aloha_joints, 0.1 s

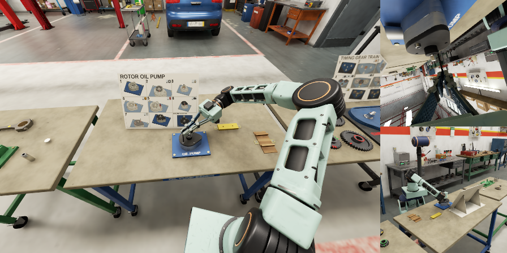R joints 25 64 52 88 17 87 -122, 374 251 137, -75 61 -26, -64 -77 0, 4. Torso joints 316. Base. Head 12 48. Camera -3 151 601, 66 14 -74, 21 -98 0
[0.430, 1.115, 0.914, 1.532, 0.293, 1.521, -2.133, 0.03, 0.316, 0.000, 0.000, 0.000, 0.208, 0.837]

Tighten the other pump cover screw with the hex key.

[0.535, 1.055, 0.909, 1.691, 0.382, 1.357, -2.168, 0.00, 0.317, 0.000, 0.000, 0.000, 0.206, 0.836]
